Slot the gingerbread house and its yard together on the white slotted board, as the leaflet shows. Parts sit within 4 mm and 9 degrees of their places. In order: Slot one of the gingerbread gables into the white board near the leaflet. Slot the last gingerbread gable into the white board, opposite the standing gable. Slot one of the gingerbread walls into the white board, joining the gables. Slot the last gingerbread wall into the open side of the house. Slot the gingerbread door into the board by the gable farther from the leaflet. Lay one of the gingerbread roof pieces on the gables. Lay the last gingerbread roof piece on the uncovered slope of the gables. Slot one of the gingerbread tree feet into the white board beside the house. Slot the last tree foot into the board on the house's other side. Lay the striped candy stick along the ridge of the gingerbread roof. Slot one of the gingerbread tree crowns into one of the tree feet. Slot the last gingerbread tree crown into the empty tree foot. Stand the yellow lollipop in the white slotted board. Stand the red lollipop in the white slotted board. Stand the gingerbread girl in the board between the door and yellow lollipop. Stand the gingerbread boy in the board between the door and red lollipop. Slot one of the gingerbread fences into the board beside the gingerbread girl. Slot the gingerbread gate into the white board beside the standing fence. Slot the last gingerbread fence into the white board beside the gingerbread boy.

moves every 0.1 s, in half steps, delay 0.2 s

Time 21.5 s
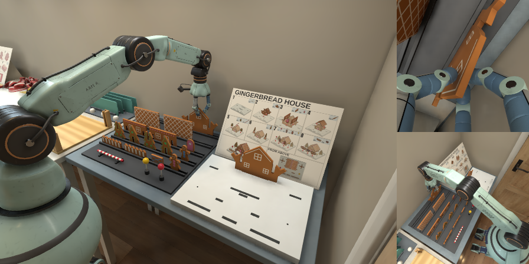C530 R504614500500600500550500587008t500485646i508506645m491506645e451535433

R500498500i487490491m512491492
Rt500515492m511490492
hold
Ri488489491
hold
R500496500
R500478500
R501458497
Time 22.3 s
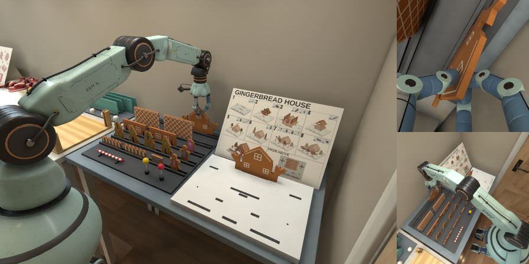C530 R504614500500600500550500587004t500487646i506505644m494505644e451535433

R502436489
R504422475501500497500t500516491i489488491m510489492
R505418456503500497500
R509418437506500498500
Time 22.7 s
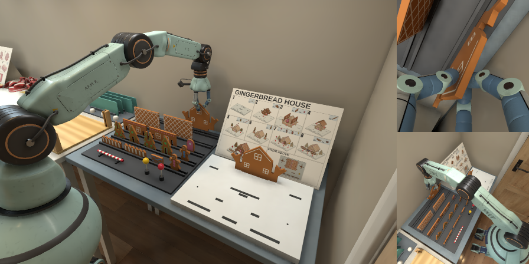C530 R504604498500600501550499587004t500487646i506505644m494505644e450528430

R513426419508500497500
R515440407506500498500
R517460400505500496500
R520474397505502496500m509489492
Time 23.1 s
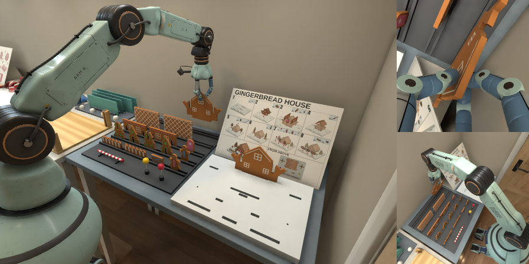C530 R507588484503600506550494587004t500487646i506505644m494505644e446507416

R521486394505502496500
R523496394507500495500
R523504394508500497500
R524508391508500497500
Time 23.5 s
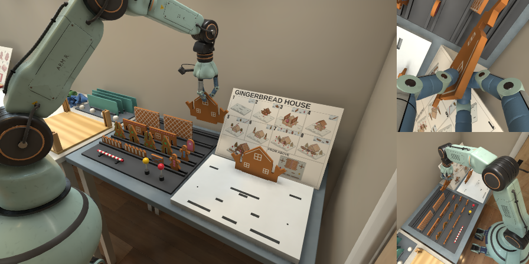C530 R511583461506599510550488586004t500486646i506505644m494505644e441494402

R527514394507500495500i490488491m508489493
R528518396507500495500
R530524395505500496500
R529526400505502496500
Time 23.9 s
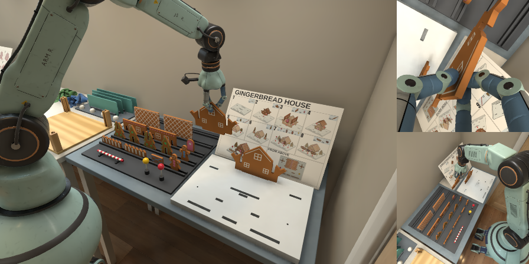C530 R517585438509598517549481585004t500486646i506505644m494505644e440489391

R532530397507502495500
R534532400507500495500
R535536404505500496500i491487492
R538540407505500496500
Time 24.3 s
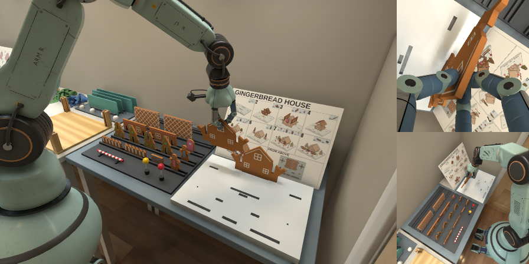C530 R524591416513597522549475583004t500486646i506505644m493505644e443488383

R539542409505500496500
R542546410505502496500t500517490m507488494
R538546422
R529544440
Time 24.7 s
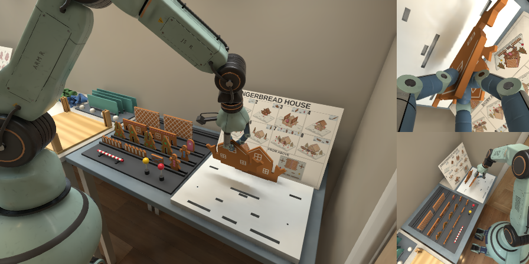C530 R532600396515595526548470582004t500486646i506505644m493505644e452493376

R517538466
R508532486
R501516497
R500504500t500518490i492488493
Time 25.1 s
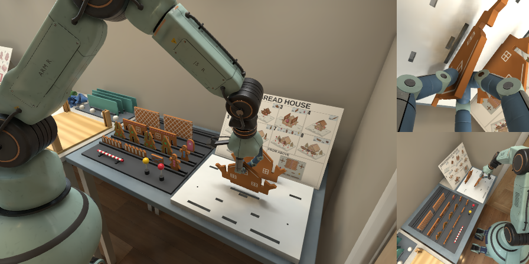C530 R538609385516595527549469582004t500486646i506504644m493504644e459498372

hold
hold
R499506496501498497500
R497510492501496496500
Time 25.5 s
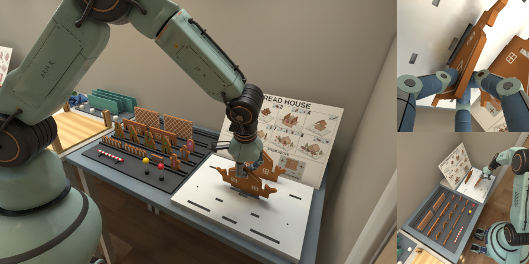C530 R538611385516595527549469582004t500486646i506504644m493504644e460498372

R497510491i493487492m506489494
R496506495
R497504497
R500502500496500501500
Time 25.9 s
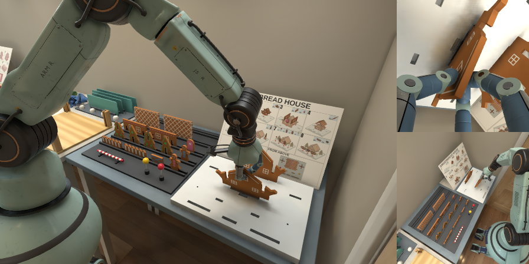C530 R538613384517595527547468582004t500486646i506504644m493504644e460498372

R507502512486500509500
R514502527478500515500
R521502533472500517500
R521502533471500515500t500519489i494487493m505489494
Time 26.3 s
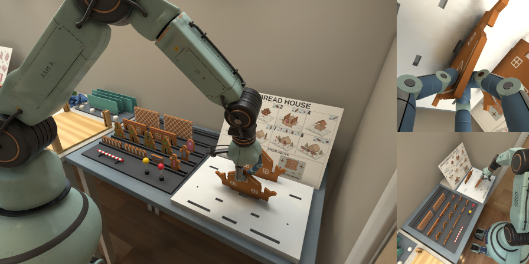C530 R538613385513597521548475584004t500486646i506504644m493504644e462500375

R519504529473500514500
R515504524477500513500
R509502514486500507500
hold
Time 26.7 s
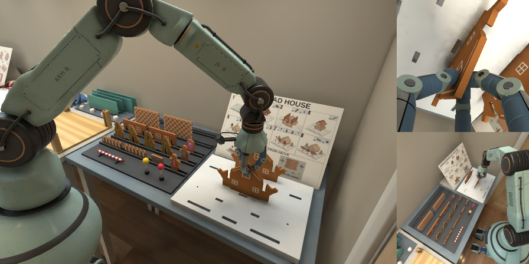C530 R542614391502600501549498587004t500486646i506504644m493504644e467508382

hold
hold
Rt500515492i496490495m505494496
R501500502t500505498i499497499m501497499
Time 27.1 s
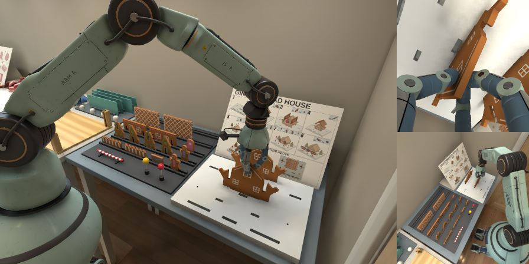C530 R543614392500600497549503587004t500486646i506504644m493504644e468509383

R501498502t500499500i501500500m499500500
R500494500t500497500i503501500m497501500
R500480500t500495500i504502500m495502500
R500464500t500485499i518510501m483509501
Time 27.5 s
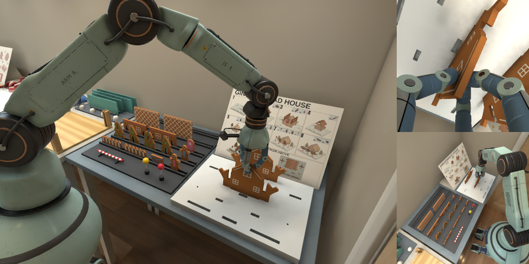C530 R543614392500600497549503587007t500484647i507505645m493505644e468509383

R498456501t500485500m484509502
R498458501t500491500i514507502
R491468510t500499500
R479480523
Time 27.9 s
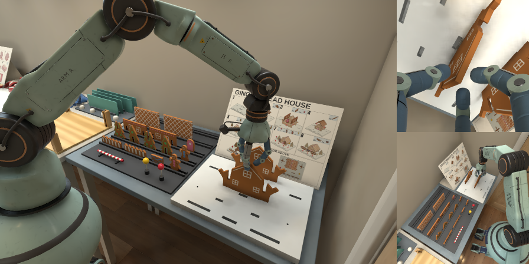C530 R543606392500600497549503587038t500470646i521513646m479513646e465505383

R457492546t500501500
R441502564
R430508577
R427510580
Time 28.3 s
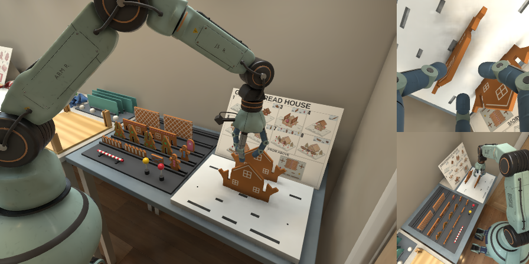C530 R536603399500600497549503587042t500470646i525514647m475514646e459500386

R423514581
R425516579503500501500
R423516581
R427514580
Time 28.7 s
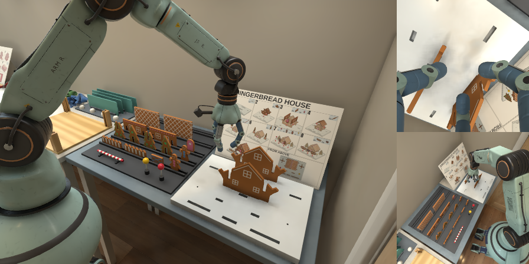C530 R520606417500600497549503587042t500470646i525514647m475514646e450496393

R427516580
R425518581502500499500
R426518578
R425518581503500501500
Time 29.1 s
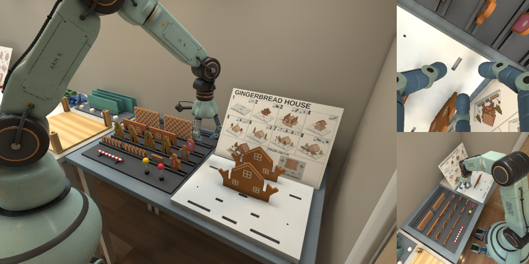C530 R504609434500600497549502587042t500470646i525514647m475514646e443495400

R425518581503500501500
R425518581
R423518580503500501500
R424520577
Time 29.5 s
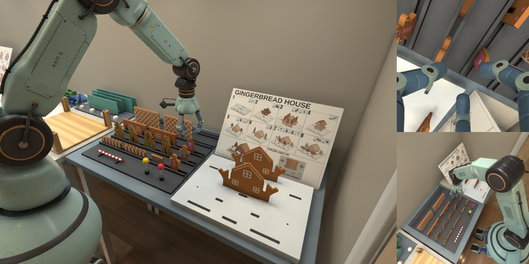C530 R487613452501600498549501587042t500470646i525514647m475514646e437496408

R422524573503500501500
R423528569
R438522552
R454518538503500501500
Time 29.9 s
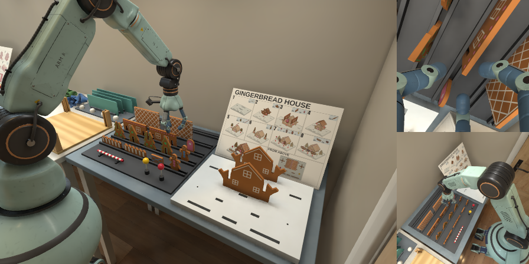C530 R470618468500600499550501587042t500470646i525514647m475514646e432499416

R477510519
R494502507
hold
hold
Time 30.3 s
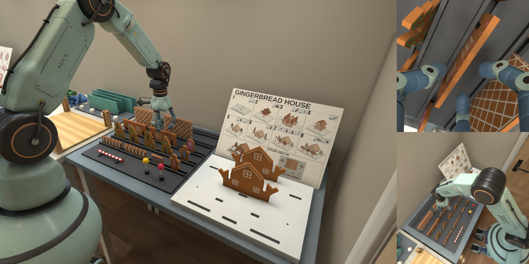C530 R462621475500600500550500587042t500470646i525514647m475514646e430500419

R502514499t500505500i495497500m504498500
R500526500t500511500i489494500m509495500
R500532500t500511500
R499530498t500512500i489494499m509494500
